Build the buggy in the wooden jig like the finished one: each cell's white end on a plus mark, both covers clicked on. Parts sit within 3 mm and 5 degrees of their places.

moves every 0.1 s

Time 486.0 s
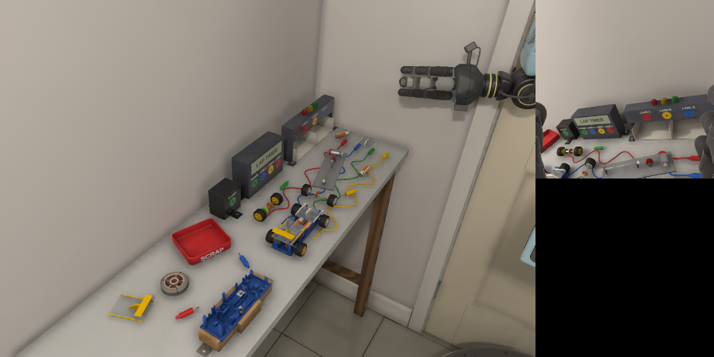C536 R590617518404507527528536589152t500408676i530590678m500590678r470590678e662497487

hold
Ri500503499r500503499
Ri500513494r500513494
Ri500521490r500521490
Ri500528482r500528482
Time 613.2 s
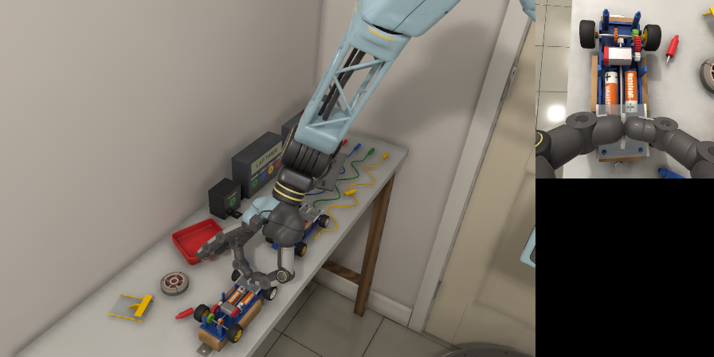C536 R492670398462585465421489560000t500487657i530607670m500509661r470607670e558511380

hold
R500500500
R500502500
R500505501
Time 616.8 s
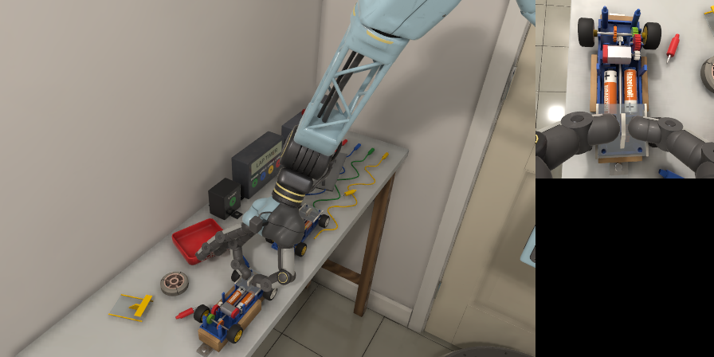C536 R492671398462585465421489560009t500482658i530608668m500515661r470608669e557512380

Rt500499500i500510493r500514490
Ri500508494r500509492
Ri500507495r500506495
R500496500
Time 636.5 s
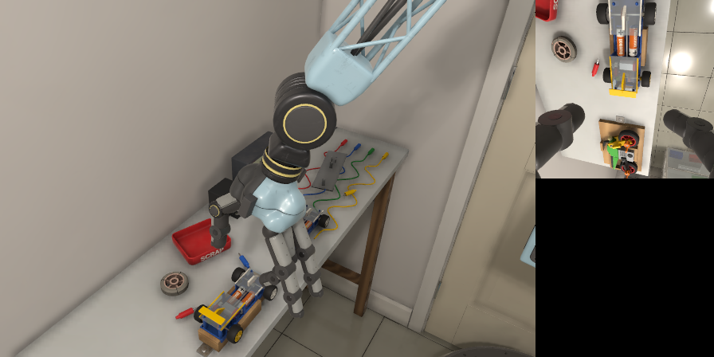C536 R490635379469595497577523440080t500447676i530625657m500550678r470624657e587481383

hold
hold
hold
hold
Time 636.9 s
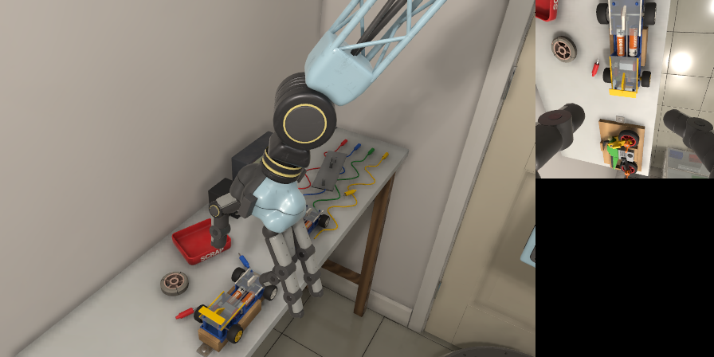C536 R490635379469595497577523440080t500447676i530625657m500550678r470624657e587481383

done
